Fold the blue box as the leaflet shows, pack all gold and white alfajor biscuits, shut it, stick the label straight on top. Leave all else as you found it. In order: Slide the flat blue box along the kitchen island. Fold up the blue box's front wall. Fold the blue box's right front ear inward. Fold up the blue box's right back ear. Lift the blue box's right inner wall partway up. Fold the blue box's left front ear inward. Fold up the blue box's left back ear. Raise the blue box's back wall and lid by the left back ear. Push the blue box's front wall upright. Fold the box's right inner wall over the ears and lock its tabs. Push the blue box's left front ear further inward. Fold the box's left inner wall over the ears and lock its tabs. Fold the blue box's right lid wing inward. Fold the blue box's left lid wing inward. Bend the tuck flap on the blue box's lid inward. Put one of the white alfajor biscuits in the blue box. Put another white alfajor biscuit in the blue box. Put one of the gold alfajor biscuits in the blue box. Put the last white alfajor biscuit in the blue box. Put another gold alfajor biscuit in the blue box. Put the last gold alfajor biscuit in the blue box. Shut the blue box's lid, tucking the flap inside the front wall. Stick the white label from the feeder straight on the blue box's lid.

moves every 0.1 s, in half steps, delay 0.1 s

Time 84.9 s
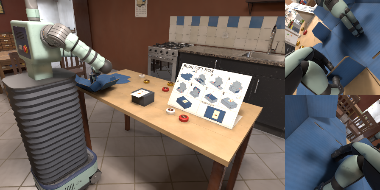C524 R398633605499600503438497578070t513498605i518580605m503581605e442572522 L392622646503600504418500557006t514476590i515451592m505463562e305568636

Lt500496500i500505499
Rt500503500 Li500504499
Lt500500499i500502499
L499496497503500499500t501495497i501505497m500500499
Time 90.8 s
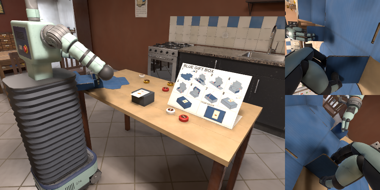C524 R412623587498599510476490597033t513517605i518562605m503563605e449573494 L397623644557579522473493596000t516469590i516458592m505463553e301568636

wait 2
Rt500504500i500497500m500497500
Rt500506500i500495500m500495500 Lt502489494i501509494
Ri500495500m500495500
Rt500505500i500495500m500495500
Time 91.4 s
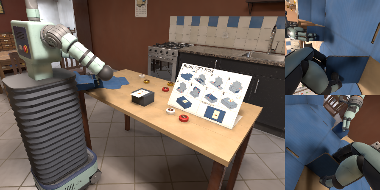C524 R412624588498599510476490597029t513519605i518560605m503560605e448574494 L397623644557579522473493596000t516469590i517458592m505463553e301568636

Rt500505500i500495500m500495500
Ri500494500m500495500
Rt500504500i500494500m500495500
Rt500505500i500494500m500495500
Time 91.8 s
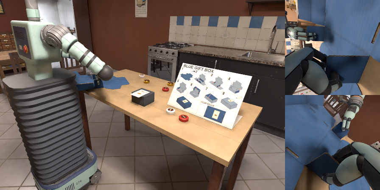C524 R412624588498599510476490597017t513525605i518554606m503554605e448574494 L397623644557579522473493596000t516469590i517458592m505463553e301568636

Rt500505500i500494500m500495500
Rt500505500i500494500m500495500
Rt500505500i500494500m500495500
Rt500505500i500495500m500495500
